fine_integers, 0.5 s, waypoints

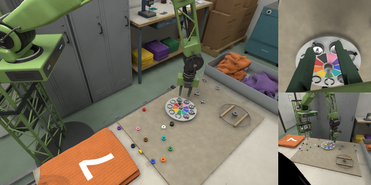R 881 -77 61, 0 0 -100, 96 -28 0, 38. Base. Camera 580 -760 741, 4 73 -68, 100 -6 -1
88053,-7657,6102,25137,18809,23,3815,0,0,0

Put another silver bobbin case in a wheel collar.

105739,-1284,6121,22522,21874,-28,3815,-5,-8,-1
